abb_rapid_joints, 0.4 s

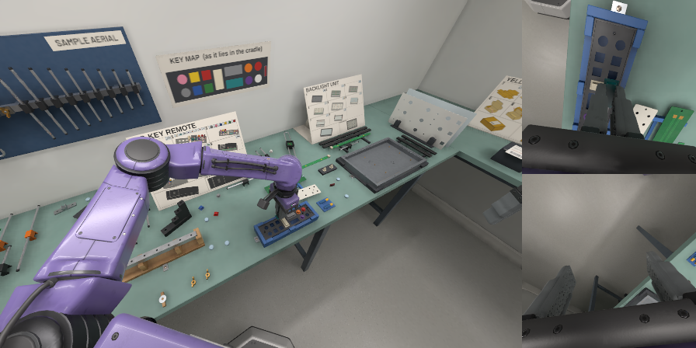R joints 149 73 46 94 -28 -128 63, 461 -450 1164, 0 0 -100, 0 100 0, 94. L joints 99 20 68 89 -55 -85 45, 508 43 937, -1 0 -100, 71 70 -1, 11. Torso joints 798. Base. Head 14 46. Camera 129 20 1516, 68 17 -72, 25 -97 0
T_ROB_R: MoveAbsJ [149.0,73.0,46.1,94.3,-27.9,-128.5,62.5], vmax, fine, tool0;
T_ROB_R: g_MoveTo 94.0;
T_ROB_L: MoveAbsJ [99.1,20.0,67.8,88.5,-55.2,-85.3,44.6], vmax, fine, tool0;
T_ROB_L: g_MoveTo 10.9;
Set_torso [798.4];
Set_base [0.0,0.0,0.0];
Set_head [14.2,45.7];

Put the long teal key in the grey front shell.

T_ROB_R: MoveAbsJ [149.2,72.9,46.1,94.2,-27.6,-128.7,62.7], vmax, fine, tool0;
T_ROB_L: MoveAbsJ [94.8,9.4,69.0,76.2,-55.7,-84.7,41.1], vmax, fine, tool0;
T_ROB_L: g_MoveTo 8.5;
Set_torso [796.8];
